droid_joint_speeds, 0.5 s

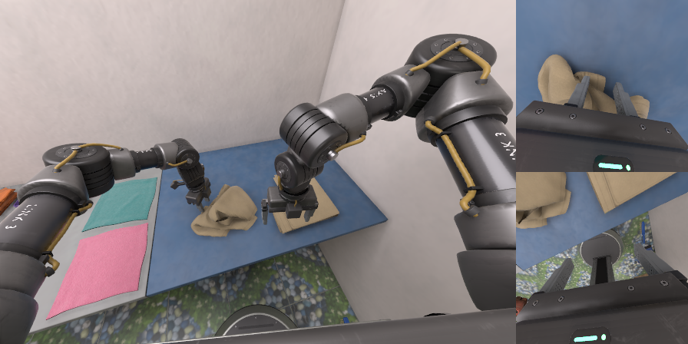R joints 108 15 -101 132 -73 9 -153, 373 -104 237, 0 0 -100, 0 -100 0, 110. L joints 82 20 -106 75 -69 -3 38, 574 199 40, 0 0 -100, 95 -30 0, 44. Torso joints 784. Base. Camera 131 -6 682, 70 -5 -72, -7 -100 0

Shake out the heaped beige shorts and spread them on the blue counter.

[0.00, 0.00, 0.00, 0.00, 0.00, 0.00, 0.00, 0.00, -0.01, -0.01, -0.01, -0.03, 0.01, 0.00, -0.02, 0.60, 0.000, 0.000, 0.000, 0.000]
